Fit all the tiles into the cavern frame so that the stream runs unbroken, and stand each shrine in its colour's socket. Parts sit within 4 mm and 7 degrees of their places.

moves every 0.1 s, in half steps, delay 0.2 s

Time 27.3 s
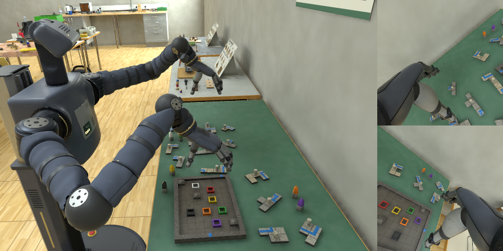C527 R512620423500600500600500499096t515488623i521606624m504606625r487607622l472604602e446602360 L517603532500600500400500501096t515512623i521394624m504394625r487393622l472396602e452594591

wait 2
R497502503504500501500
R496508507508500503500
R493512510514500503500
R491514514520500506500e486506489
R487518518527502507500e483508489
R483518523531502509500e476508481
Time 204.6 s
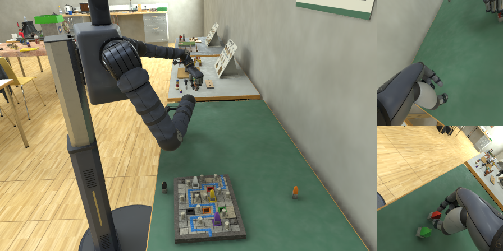C527 R484671574500600500463500593008t514530624i515564626m507544574r490540566l478539560e479628476 L507647668500600500430500571008t515470624i515436626m506457574r490460566l479461560e427579650

Rt501505500i501494500
R500500500
R500502500t501505500i501493500
Rt500501499i500497499
Rt500508498i501491497m500500499r500500499l501500499
Rt501514495i502485494m500500497r500500497l501500497
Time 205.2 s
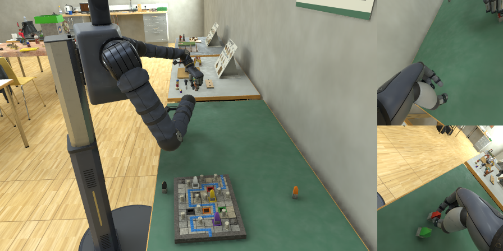C527 R484671574500600500463500593003t515533625i516559626m507544574r490540566l478539560e479628476 L507647668500600500430500571008t515470624i515436626m506457574r490460566l479461560e427579650

R500502500t502519494i503483493
Rm500500497r500500497
Rt502518494i503483494m500500497r500500497l500500498
R500500500m500500497l500500498
R500488500m500500497r500500497l501501498
R500472500i503483493m500500497r499500497l501501498
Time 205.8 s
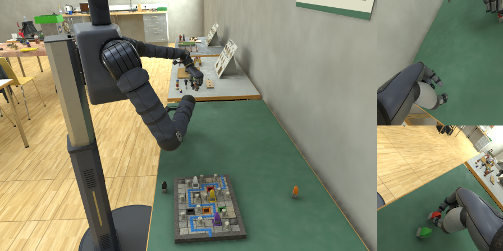C527 R484671574500600500463500593002t515534624i516558626m507544570r491540561l479539556e479628476 L507647668500600500430500571008t515470624i515436626m506457574r490460566l479461560e427579650

R501448499
R500432497m500500497r500501498l500500498
R503434492
R506450480499502501500m500500497l500500498
R513472456500504500500m500501498r499501499l500501499
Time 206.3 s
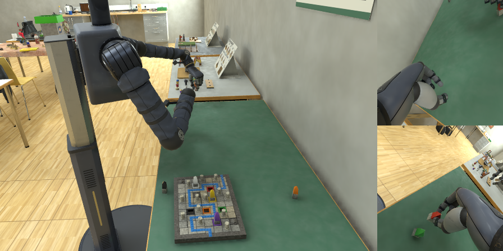C527 R484659574500600501463499593002t515534624i516557626m507544565r490540558l479540553e483627476 L507647668500600500430500571008t515470624i515436626m506457574r490460566l479461560e427579650

R519492428500506500500
R526500401500508500500
R532500384500510500500r500501499l500501499e487490390
R533500380500510500500
R533502380500510500500
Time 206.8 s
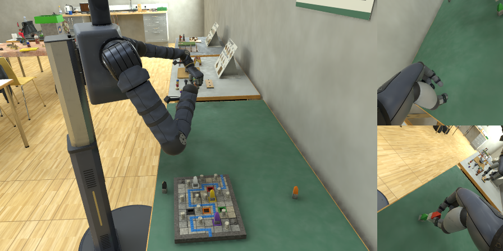C527 R488654559500600501468500595002t515534624i516558625m507545563r490541557l478541552e483626462 L507647668500600499430500571008t515470624i515436626m506457574r490460566l479461560e427579650

R533502380500510500500
R532502379499510501500
R533500380499512501500
R533500380500512500500e471424397
R533502380500510500500e469414404
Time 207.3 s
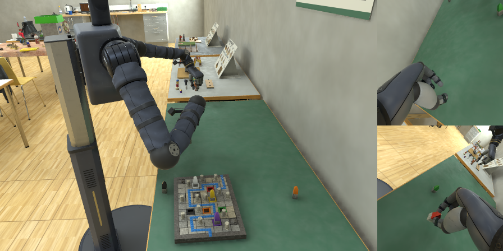C527 R498654526500600501477499597002t515534624i516557625m507545563r490542556l478542551e479615429 L507647668500600500430500571008t515470624i515436626m506457574r490460566l479461560e427579650

R533502380500510500500e477402411
R535500379500510500500e482390422
R533500380500510500500e485386436
R530502388500510500500e490394453
R528504397497508500500e486422469
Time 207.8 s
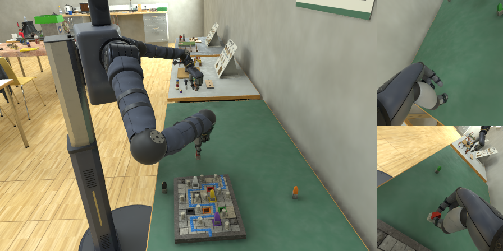C527 R509654489501600502489498599002t515534624i516557625m507545563r490542556l478542551e471583399 L507647668500600500430500571008t515470624i515436626m506457574r490460566l479461560e427579650

R525516408497508500500e470468481
R522536417500508500500e465508493
R515544438
R509540466499502501500
R504528487
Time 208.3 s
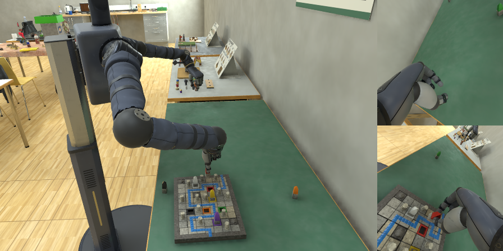C527 R516659463501600502497498600002t515534624i516557625m507545563r490542556l478542551e464576395 L507647668500600500430500571008t515470624i515436626m506457574r490460566l479461560e427579650

R501518496
R499510499
hold
Rt504518494i503484494r500501500
hold
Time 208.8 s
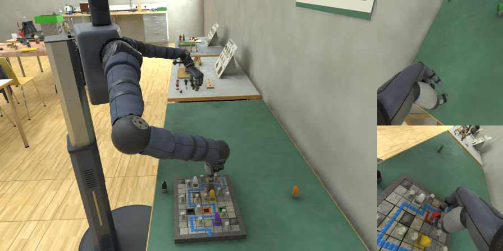C527 R517665460501600502497498600002t515534624i516557625m507545563r490542556l478542551e464579396 L507647668500600500430500571008t515470624i515436626m506457574r490460566l479461560e427579650

hold
R501498501500502500500
R503500503500504500500
R503502503
R501506501500502500500
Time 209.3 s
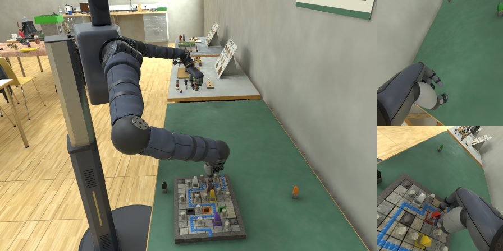C527 R517665460501600502498499600002t516534624i517558626m507545563r490543556l478542551e464579396 L507647668500600500430500571008t515470624i515436626m506457574r490460566l479461560e427579650

R500510503
R499510501
R500510500
R500510500
R500506500
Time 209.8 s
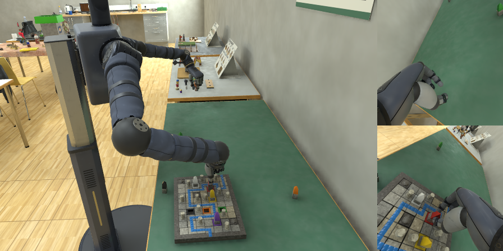C527 R517667461501600501500499600002t516534624i517558626m507545563r490543556l478542551e464581396 L507647668500600500430500571008t515470624i515436626m506457574r490460566l479461560e427579650

hold
hold
Rt502513496i501488496
Rt500504499i500497499
Rt500499500i500501500
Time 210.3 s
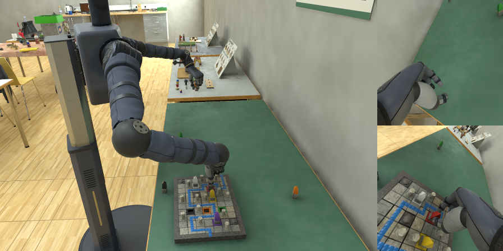C527 R517668461501600501499499600002t516534624i517558626m507545563r490543556l478542551e464582397 L507647668500600500430500571008t515470624i515436626m506457574r490460566l479461560e427579650

Rt500498500i500502500
Rt500496500i500503500
Rt501496500i500503500
hold
Rt500499500i499502500m500499505r500499502l500498504
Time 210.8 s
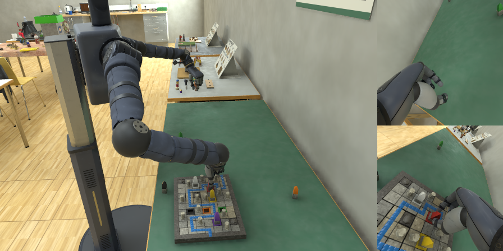C527 R517668461501600501499499600007t515531625i517561626m507545563r490543556l478542551e464582397 L507647668500600500430500571008t515470624i515436626m506457574r490460566l479461560e427579650

Rm500500506r500498506l500499503
Rt499501500m500500506r500499504l501498506
R500498500m499500504r500499503l500500503
R500486500r500500502l500500503
R500474500m500500502l500500502
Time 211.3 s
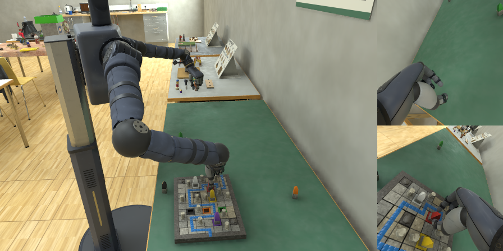C527 R517668461501600501499499600010t515529625i516564626m507545569r490541561l478540556e464582397 L507647668500600500430500571008t515470624i515436626m506457574r490460566l479461560e427579650

R507468499500506500500m500500502r500500502
R523468497500516500500m500500502r500500502
R548480495500532500500m500500502r500500502l500500501e513484499
R571494492500548500500r500500502e524492504
R592500488500560500500m500500502
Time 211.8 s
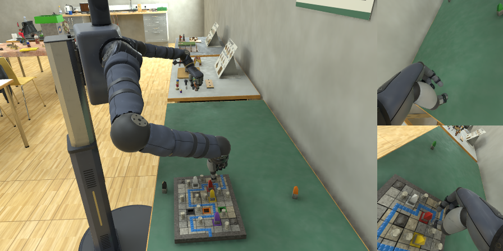C527 R523661460501600501513499599009t515530625i516564626m506544573r490541564l478540558e466576395 L507647668500600500430500571008t515470624i515436626m506457574r490460566l479461560e427579650

R602502486500568500500r500499501l501499501
R606500485500572500500r500499501
R608498487499574499500e530532521
R608498487499574499500e520564531
R608500487499574499500
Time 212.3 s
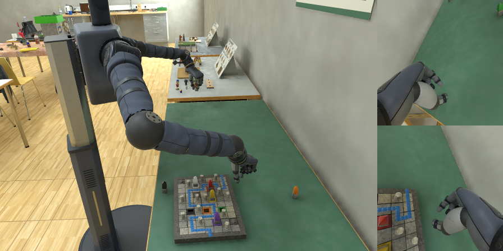C527 R550661457500600500569500572009t515530625i516564626m506544574r490540566l479539560e474579399 L507647668500600500430500571008t515470624i515436626m506457574r490460566l479461560e427579650

R608500487499574499500
R609500485499574499500
R609500485499574499500
R603500488499570499500
R589504491499560499500
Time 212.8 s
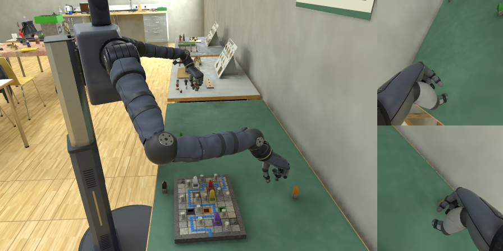C527 R580661453500600501599500511009t515530625i516564626m506544574r490540566l479539560e483602416 L507647668500600500430500571008t515470624i515436626m506457574r490460566l479461560e427579650

R569510493497548500500
R541516496497530500500
R518516499499514499500
R504510499499506499500
hold
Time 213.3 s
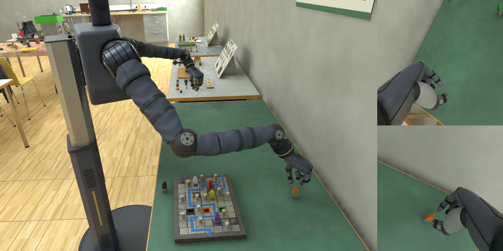C527 R596663452500600501597500474009t515530625i516564626m506544575r490540566l479539560e495608434 L507647668500600500430500571008t515470624i515436626m506457574r490460566l479461560e427579650

R500502500
hold
hold
R500526503
R499548504
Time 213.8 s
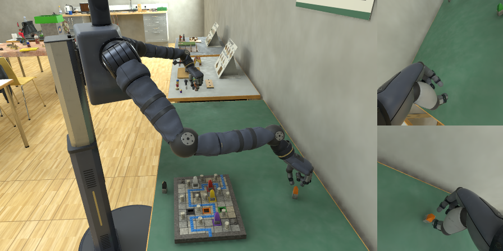C527 R596664451500600500596500473009t515530625i516564626m506544575r490540566l479539560e495608434 L507647668500600500430500571008t515470624i515436626m506457574r490460566l479461560e427579650

R499538504
hold
hold
hold
hold
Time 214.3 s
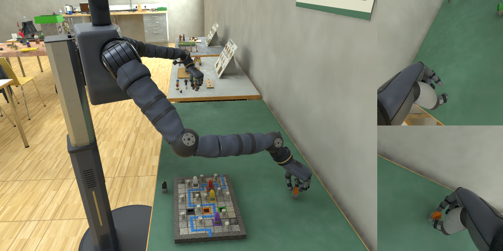C527 R596671452500600500596500473009t515530625i516564626m506544575r490540566l479539560e495610437 L507647668500600500430500571008t515470624i515436626m506457574r490460566l479461560e427579650

Rt500505500i500494500
R501502499t500506500i500493500
Rt500506500i500492500
R499502501t500502499i500496499
Rt501508497i502491496m500499499r500500499l500500499
Rt502514495i503485494m500500497r500500497l500500497
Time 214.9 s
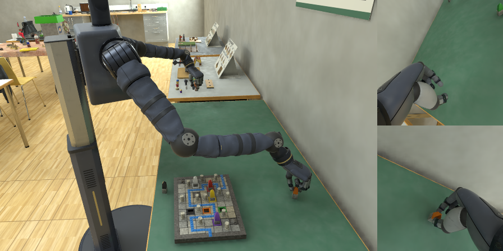C527 R596671452500600500596500473004t515533625i515559627m506544575r490540566l479539560e495610437 L507647668500600500430500571008t515470624i515436626m506457574r490460566l479461560e427579650

Rt502519494i503482493l501500497
Rt502518494m500500497r500500497
R500498500m500500497r500500497l501501497
R496490499500496500500m500500497
R487476496500492500500m500500497r500500497
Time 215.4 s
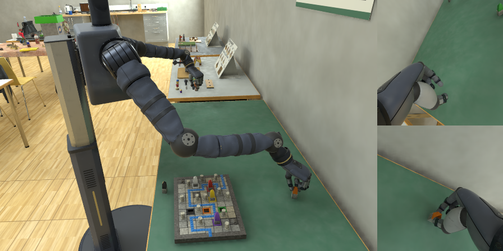C527 R596671452500600500596500473002t515534624i516558626m506544572r490540563l479539557e495610437 L507647668500600500430500571008t515470624i515436626m506457574r490460566l479461560e427579650

R468460490500480500500m500500497r500500497l500500498
R446450486500466500500
R422462481500450500500m500500497r500501498l500500498
R404484480500440500500e431434391
R395496477500434500500m500500497r499501499l500501499e436412395
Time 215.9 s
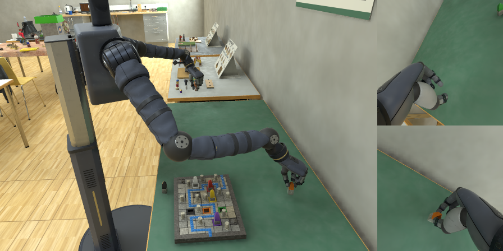C527 R587662450501600500600499493002t515534624i516558626m506544567r491540558l479540553e485605420 L507647668500600500430500571008t515470624i515436626m506457574r490460566l479461560e427579650

R394498478501432501500
R401498480501436501500m500501498r499501499l500501499
R408500481501442501500
R414500481501444501500e473434467
R417500481501446501500r500501499l500501499e445494481
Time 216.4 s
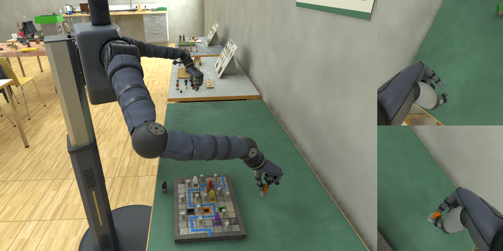C527 R562661444501600499589499546002t515534624i516558626m507545564r490541557l479541552e474583400 L507647668500600500430500571008t515470624i515436626m506457574r490460566l479461560e427579650

R412500480503444500500
R404500477501440499500
R398500474501436499500
R397500475501434501500
R401500477501436501500
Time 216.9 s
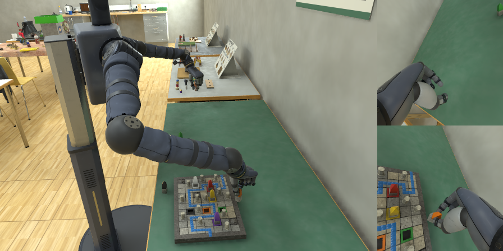C527 R535661438502600500548499588003t515534624i516558626m507545563r490542556l478542551e455580395 L507647668500600500430500571008t515470624i515436626m506457574r490460566l479461560e427579650

R418502480500446500500e459514504
R436506484499460501500e466522508
R460510488500474503500e482524510
R482512496500488503500e491520508
R494514497
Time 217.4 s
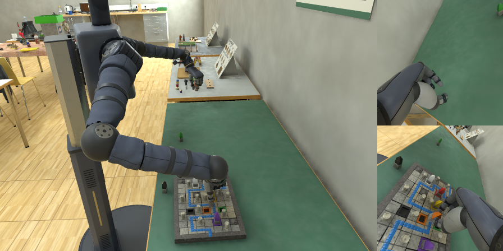C527 R513662433502600502501498600003t515534624i516558626m507545563r490542556l478542551e444585396 L507647668500600500430500571008t515470624i515436626m506457574r490460566l479461560e427579650

R499512499
R500506500500500500500
hold
hold
hold
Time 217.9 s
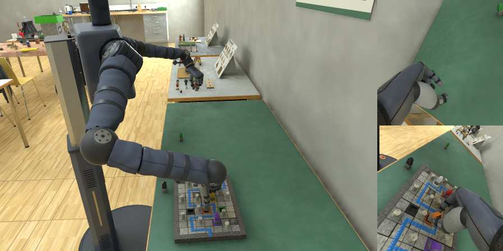C527 R512665432501600502498498600003t515534624i516558626m507545563r490542556l478542551e444587397 L507647668500600500430500571008t515470624i515436626m506457574r490460566l479461560e427579650

R499500499
R499502499501500501500
R499506499
R500508500
R500510500
R500510500
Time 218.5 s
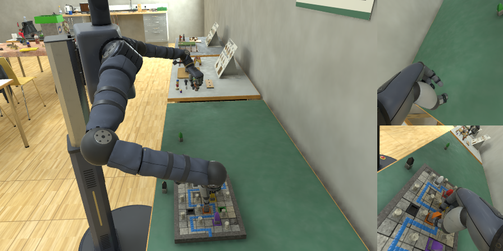C527 R511666432501600502498498600003t515534624i516558626m507545563r490542556l478542551e444587397 L507647668500600500430500571008t515470624i515436626m506457574r490460566l479461560e427579650

R500510500
R500508500
R500506500
hold
hold
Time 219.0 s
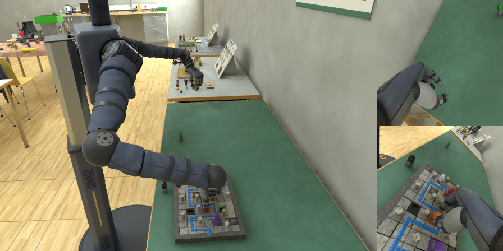C527 R511668432501600502498498600003t515534624i516558626m507545563r490542556l478542551e445588397 L507647668500600500430500571008t515470624i515436626m506457574r490460566l479461560e427579650

Rt502517494r500501500
Rt501508498i501492498
Rt500499500i500501500r500499500
Rt500498500i500501500r500499500
Rt500497500i500502500
Rt500497500i499503500
Rt500497500i499504500
Rt500499500i499504500m500500502r500500501l500499501
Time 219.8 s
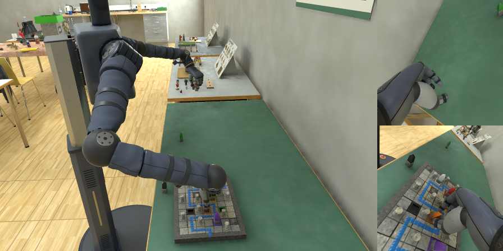C527 R511668432501600502498498600007t515531624i516560626m507545563r490542556l478542551e445588397 L507647668500600500430500571008t515470624i515436626m506457574r490460566l479461560e427579650

Ri500502499m500501504r500499504l501497503
Rm500499505l500499504
Rm500498507r500499507l501498504
R500492500l500499505
R500480500m500499505r500500504
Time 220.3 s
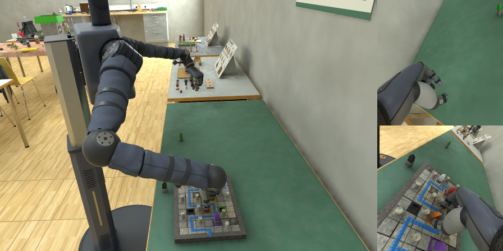C527 R511668432501600502498498600009t515529624i515564625m507544569r490541561l478540554e445588397 L507647668500600500430500571008t515470624i515436626m506457574r490460566l479461560e427579650

R499468501r500500502l500500503
R499462504r500500502
R496470516500498500500m499500501l501500501
R494486534500496500500e501490496
R488498562500494500500e511494497
